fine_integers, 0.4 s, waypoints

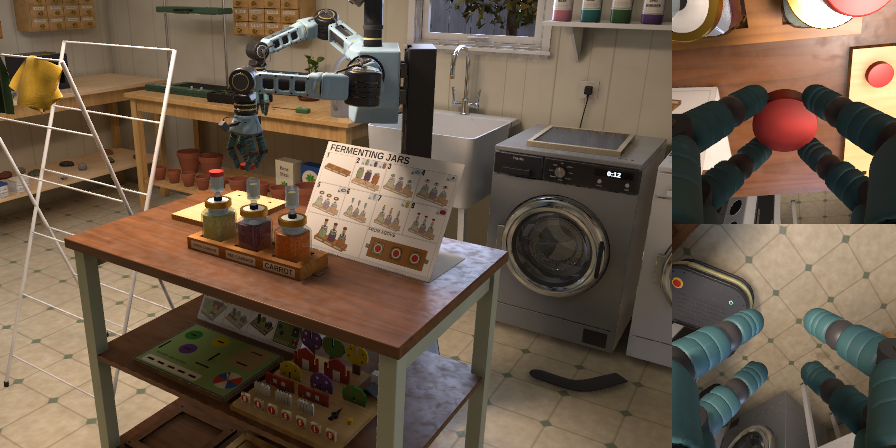R 474 -251 231, 0 0 -100, 39 -92 0, 22, tips 19 -19 131, 19 19 131, -19 19 131, -19 -19 131. L 374 504 227, 0 -1 -100, 82 -58 1, 18, tips 19 18 130, 19 -17 130, -19 -15 130, -19 17 131. Base. Camera 25 2218 678, 6 -94 -34, -100 -7 1
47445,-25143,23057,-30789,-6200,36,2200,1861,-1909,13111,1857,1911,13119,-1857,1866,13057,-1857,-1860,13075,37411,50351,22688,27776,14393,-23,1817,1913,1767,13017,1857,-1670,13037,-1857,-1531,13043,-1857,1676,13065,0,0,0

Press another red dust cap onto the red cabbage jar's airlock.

47454,-25167,23054,-30786,-6201,32,2214,1861,-1986,13088,1857,1938,13084,-1857,1876,13052,-1857,-1868,13070,33075,58280,24888,27834,14429,-54,319,1855,877,12710,1857,-286,12468,-1857,13,12474,-1857,229,12477,-4,-17,8
